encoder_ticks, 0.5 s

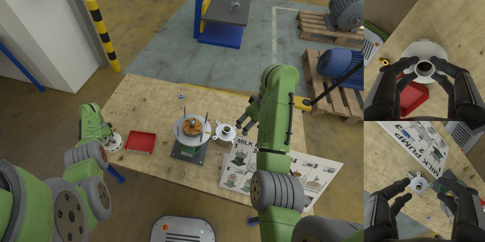R joints 5 -13 82 49 110 160 -19, 500 -231 1065, 0 0 -100, -56 83 0, 54, tips 18 -35 147, 18 35 147, -18 35 146, -18 -35 147. L joints 30 22 27 27 153 90 -23, 513 451 801, 0 0 -100, 83 56 0, 21, tips 20 18 146, 18 -18 146, -18 -20 147, -18 22 146. Torso joints 818. Base. Head 6 56. Camera 105 8 1652, 56 5 -83, 10 -100 0
2102,1898,2976,2601,3297,3866,1829,54,18,-35,147,18,35,147,-18,35,146,-18,-35,147,2395,2299,2355,2351,3794,3075,1788,21,20,18,146,18,-18,146,-18,-20,147,-18,22,146,818,0,0,2048,2111,2683

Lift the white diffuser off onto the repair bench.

2103,1897,2976,2601,3297,3866,1828,54,19,-35,146,18,35,147,-18,35,146,-18,-36,147,2394,2270,2400,2366,3776,3117,1766,42,19,31,146,18,-31,146,-18,-32,147,-18,33,146,818,0,0,2048,2111,2683
